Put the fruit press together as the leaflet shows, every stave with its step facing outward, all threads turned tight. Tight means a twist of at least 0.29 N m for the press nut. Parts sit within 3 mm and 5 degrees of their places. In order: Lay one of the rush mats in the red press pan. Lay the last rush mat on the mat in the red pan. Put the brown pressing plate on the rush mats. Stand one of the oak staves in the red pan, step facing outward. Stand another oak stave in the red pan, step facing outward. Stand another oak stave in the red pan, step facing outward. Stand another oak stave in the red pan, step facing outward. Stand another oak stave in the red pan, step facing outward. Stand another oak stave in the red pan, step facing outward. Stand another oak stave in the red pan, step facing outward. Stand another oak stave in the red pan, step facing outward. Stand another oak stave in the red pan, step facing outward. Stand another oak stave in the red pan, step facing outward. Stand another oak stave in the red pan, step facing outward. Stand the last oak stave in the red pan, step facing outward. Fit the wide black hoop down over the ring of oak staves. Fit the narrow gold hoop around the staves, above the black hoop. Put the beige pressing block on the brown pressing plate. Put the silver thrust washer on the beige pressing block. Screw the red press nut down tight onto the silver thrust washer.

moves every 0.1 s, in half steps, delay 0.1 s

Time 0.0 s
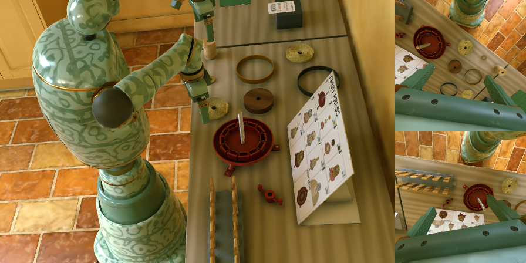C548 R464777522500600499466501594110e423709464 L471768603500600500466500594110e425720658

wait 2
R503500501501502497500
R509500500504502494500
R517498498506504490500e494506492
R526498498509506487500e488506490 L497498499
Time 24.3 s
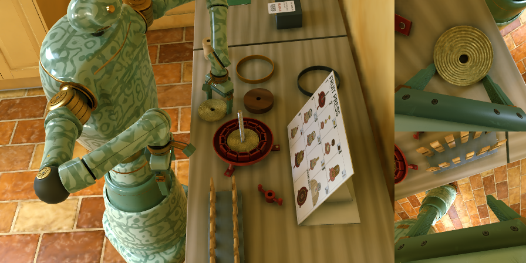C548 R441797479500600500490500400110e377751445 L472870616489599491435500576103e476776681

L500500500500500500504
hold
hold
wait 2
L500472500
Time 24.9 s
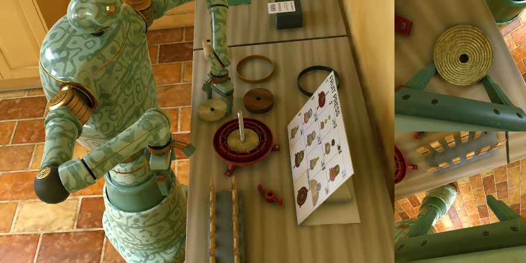C548 R441797479500600500490500400110e377751445 L472870616489599491435500576103e476776681

L499440498
L503410492
L505392484
L513384471
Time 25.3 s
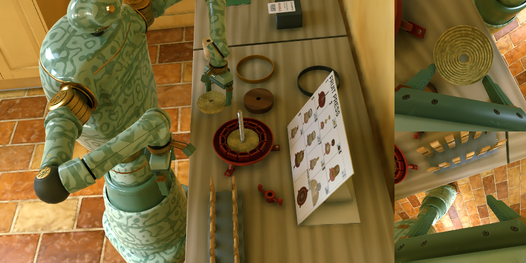C548 R441797479500600500490500400110e377751445 L473856615489599491434500575103e474770684

L520388459e514448484
L525396443e527450460
L531404431e533452446
L537416417e538454428
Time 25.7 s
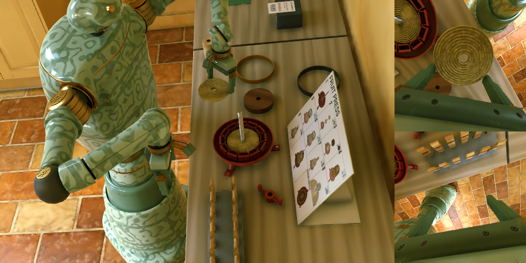C548 R441797479500600500490500400110e377751445 L479830603489599491434500575103e479757678

L542428408
L545440402
L547450401
L548456398497500499500
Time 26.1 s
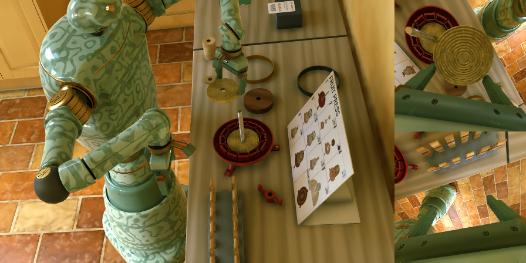C548 R441797479500600500490500400110e377751445 L488818586489599492434499576103e485751663

L545464402
L537484421
L528502444
L517522467
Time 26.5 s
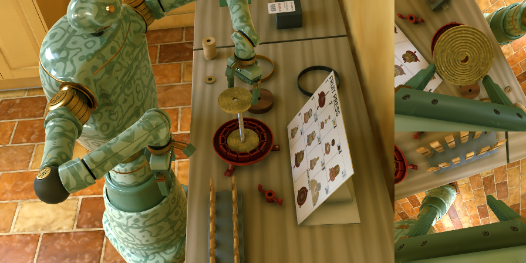C548 R441797479500600500490500400110e377751445 L498812567488599491435499576103e490748644

L508532485
L502524495
L500508500
hold
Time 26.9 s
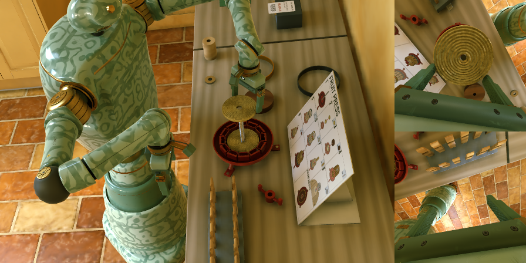C548 R441797479500600500490500400110e377751445 L500817563489599491434500576103e491751638

hold
L501510502
L499522503498500501500
L499536503
L499548503
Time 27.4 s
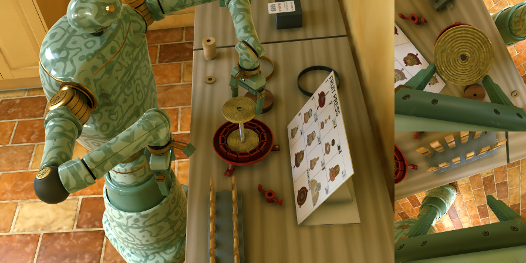C548 R441797479500600500490500400110e377751445 L500820564489599490434500575103e491752639

L500558500
L500566500
L500570500
L498570501
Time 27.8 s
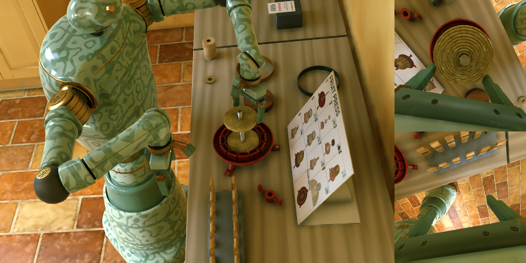C548 R441797479500600500490500400110e377751445 L500832564489599490435500576103e492760638

L498570501
L498566501
L498556501
L500544500
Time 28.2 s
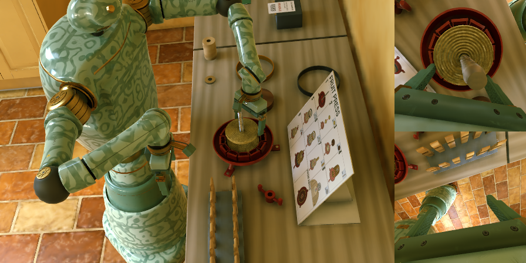C548 R441797479500600500490500400110e377751445 L499848564488599490435500576103e492768636

L500522500
L498506501
hold
hold
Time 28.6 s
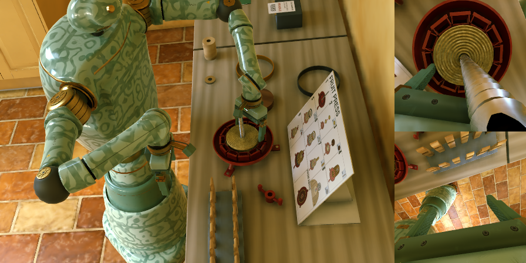C548 R441797479500600500490500400110e377751445 L499854564489599490435500576103e491772635

L500498500500500500510
hold
hold
hold
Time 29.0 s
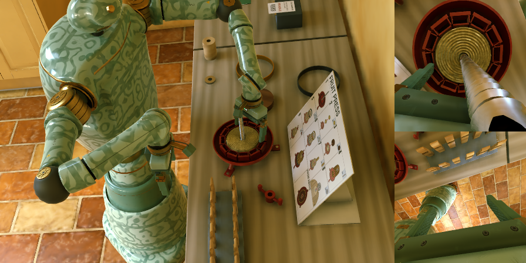C548 R441797479500600500490500400110e377751445 L500854564489599490435500576110e491772635

L498496501
L501478502
L503458505
L506446513
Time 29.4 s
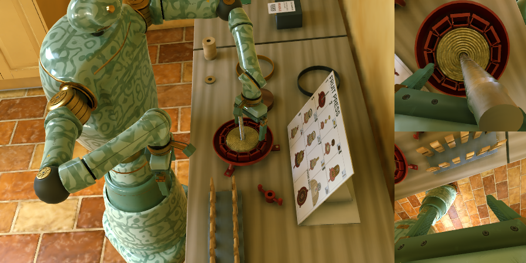C548 R441797479500600500490500400110e377751445 L500849564489599490435500576110e492769636

L510448524501502497500
L516464546503504496500
L525480568503504496500
L533496593503506496500
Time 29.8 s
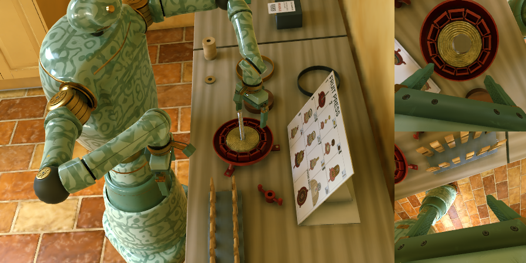C548 R441797479500600501490501400110e377751445 L503841574491599491436501577110e491763645

L539510610504510496500
L542520617506510495500
L543526619505510493500
L541532616505510493500
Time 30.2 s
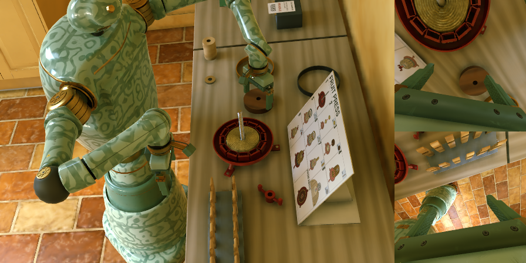C548 R441797479500600500490500400110e377751445 L510844595494600494441501581110e488762658

L538538608506508495500
L531544590504506496500
L523548565503504496500
L514550538504504498500
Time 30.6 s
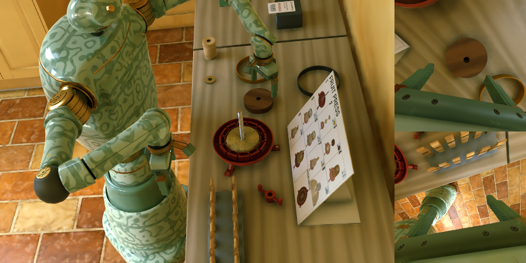C548 R441797479500600500490500400110e377751445 L517853617497600498446500584110e483765671

L506546517
L502528504
hold
hold
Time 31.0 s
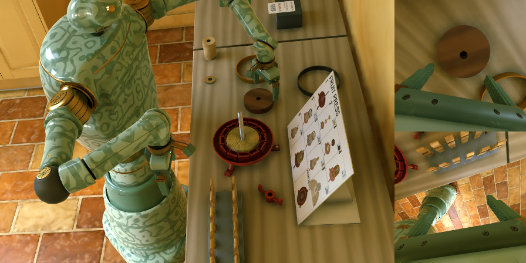C548 R441797479500600500490500400110e377751445 L518861621497600499447499585110e483769671

L498498501
L498502501499500498500
L500518500499502498500
L501532497499504498500
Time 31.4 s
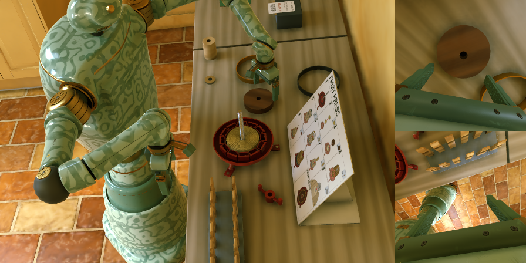C548 R441797479500600500490500400110e377751445 L518861621498600499447500585110e483769672

L501540497500504500500
L499538498
L494526496e504508489
L489514496
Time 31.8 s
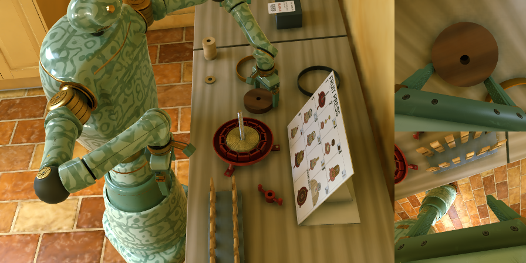C548 R441797479500600500490500400110e377751445 L518870620498600499449500586110e484774668

L492504497
hold
hold
L500500500500500500487
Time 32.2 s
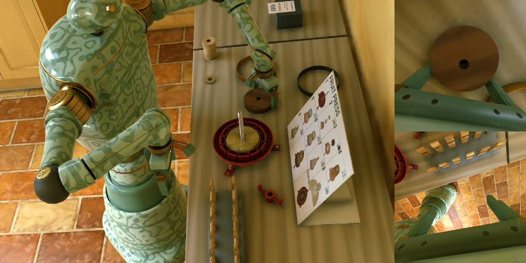C548 R441797479500600500490500400110e377751445 L517871620498600499449500586110e484774668

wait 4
L500500500500500500490
hold
hold
hold
L497472499
L498442496
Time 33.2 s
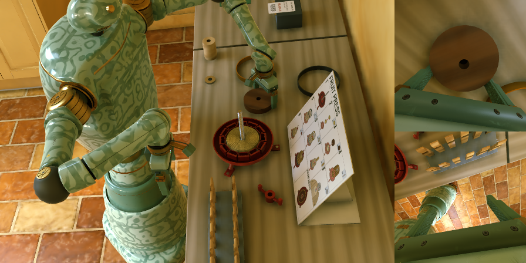C548 R441797479500600500490500400110e377751445 L517871620498600499449500586105e484774668

L497408490
L492386484
L488380470
L485386456
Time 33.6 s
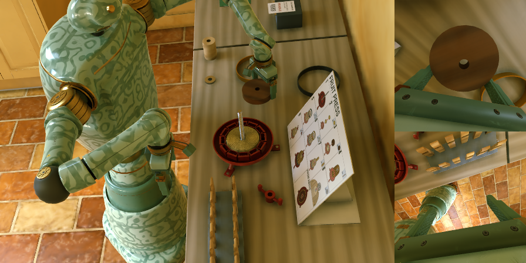C548 R441797479500600500490500400110e377751445 L516850617499600499449501586105e482762673

L480394441
L474404426
L468416413
L466428405
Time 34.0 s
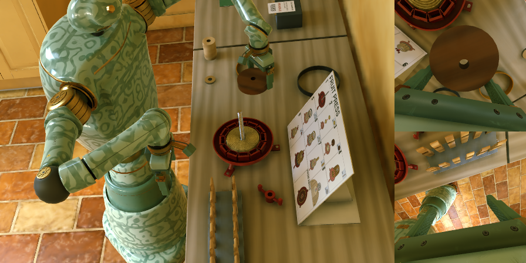C548 R441797479500600500490500400110e377751445 L513830605498600499449500586105e484754668

L463440398
L463448393e515470412
L463458393e510474408
L463464398e505478406
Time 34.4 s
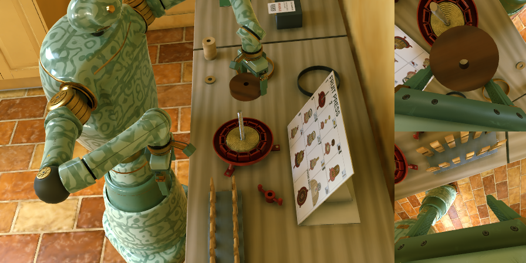C548 R441797479500600500490500400110e377751445 L506817583498600499449500586105e488747652

L470482417
L477500440
L487520464
L494530483
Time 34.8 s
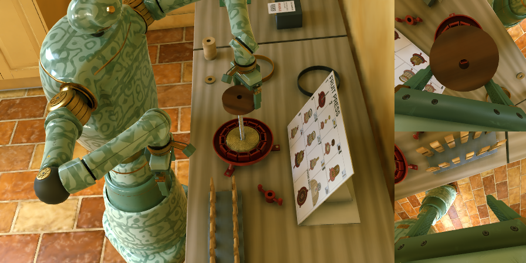C548 R441797479500600500490500400110e377751445 L500813563498600499449500586105e489746633

L497522495
hold
hold
L498498501
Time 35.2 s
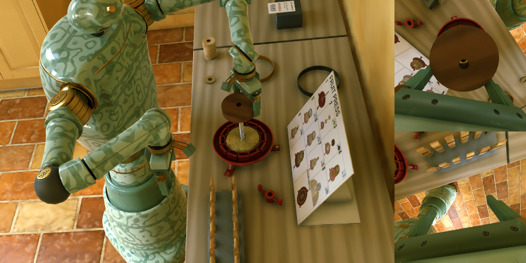C548 R441797479500600500490500400110e377751445 L500817562498600499449500586105e490747632

L500500500
L501510502
L499520503
L498532501
L498542501499500503500
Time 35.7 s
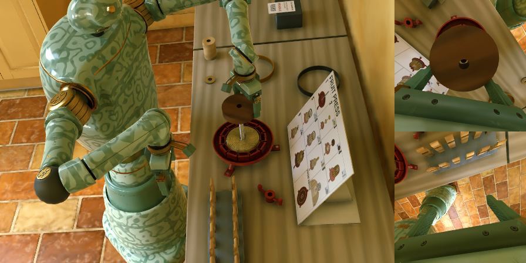C548 R441797479500600500490500400110e377751445 L500821562498600499449500586105e490750632

L500552500497500504500
L500560500497500504500
L498564501
L498562501498500501500
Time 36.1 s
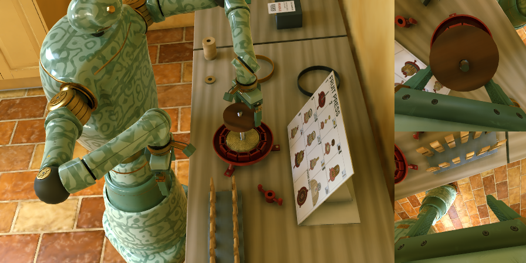C548 R441797479500600500490500400110e377751445 L500831562496600498449500586105e491756632

L498562501
L498560501
L501552502
L501538502
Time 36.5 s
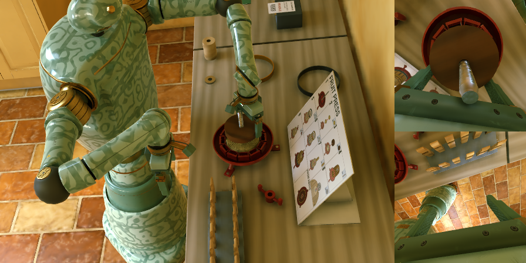C548 R441797479500600500490500400110e377751445 L500845562496600497449500586105e492764630

L498520501
hold
hold
hold
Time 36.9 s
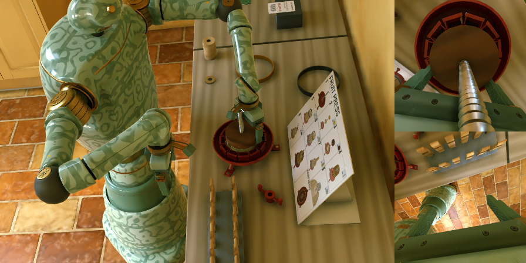C548 R441797479500600500490500400110e377751445 L500851562496600497449500586105e492768629

L500498500500500500510
hold
hold
hold
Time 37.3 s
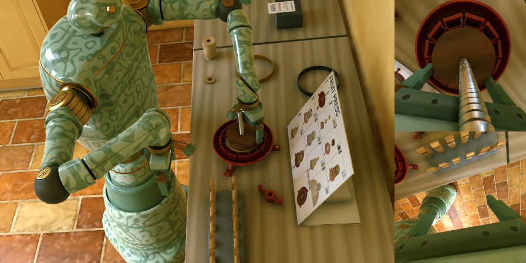C548 R441797479500600500490500400110e377751445 L500851562496600497449500586110e492768629

R501498502500498500500 L498496501
R512492507500490500500 L501478502
R528490515500480500460 L504456504
R549506527499466498460 L509446513
R566526534499452498460 L513446527
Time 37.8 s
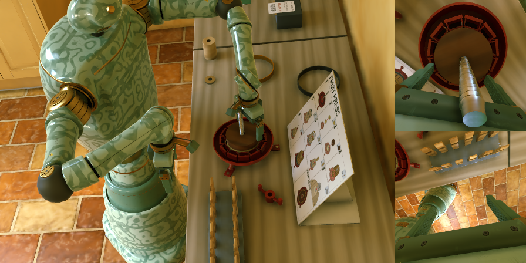C548 R444796481500600500498500400096e380750446 L500846562496600497449501586110e492765630

R578546540499434498460 L523454551
R582558544499420498460 L535464574502500499500
R583566546501412497488 L543472597
R582570544501408497500 L547478608502500499500
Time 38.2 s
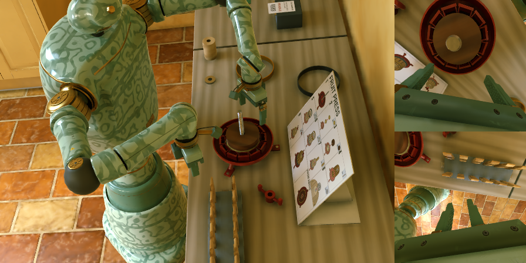C548 R459805489500600500544500410030e398750450 L505836573497600497449501586110e491758641

R578576542501406497500 L550482614
R572582538499410498500 L552488615503500496500
R563592533498418496500 L552490615
R551596526500428496500 L552490615504500498500
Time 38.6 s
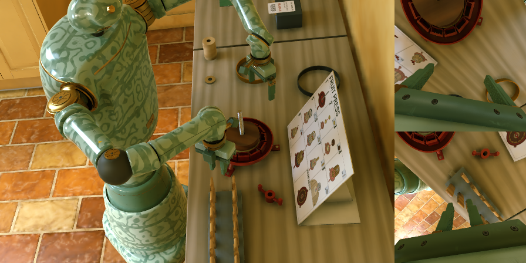C548 R478823500499600499593500464028e419758462 L516832600498600498449501586110e485755665

R531588518501446497500 L551492613504500498500
R515574508499466498500 L550496611
R505562502499484498500 L548504606
R500552500 L542512593503498496500
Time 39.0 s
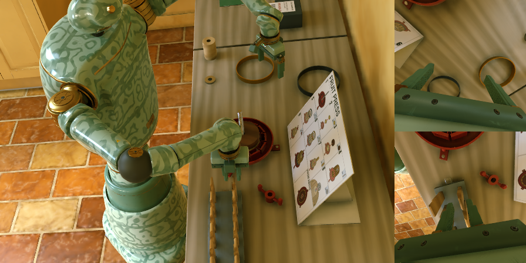C548 R484840503500600499600500497028e424765466 L525831622499600499450500586110e480755675

R499530498 L531522567
R497510499 L519526542
L510518520
L503506505
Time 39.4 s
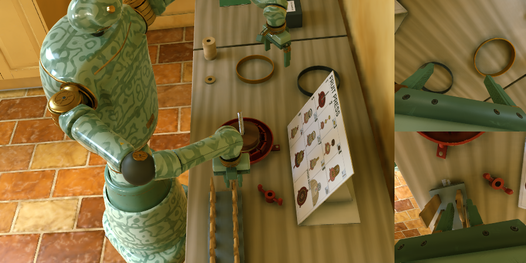C548 R484847503501600499600499499028e425769467 L532835638500600500449500586110e477758680

R500498500
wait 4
L497498499
hold
hold
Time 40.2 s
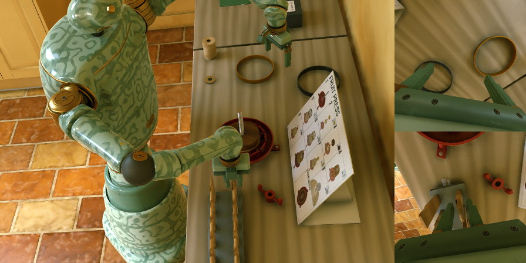C548 R484847503501600499600499499028e425769467 L532836639500600500449500586110e477758680

hold
R498500501500500500472
hold
hold
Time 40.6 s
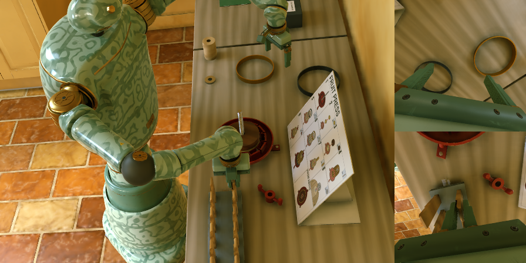C548 R484847503501600499600499499007e425769467 L532836639500600500449500586110e477758680

hold
R500486500
R500462500
R498440501
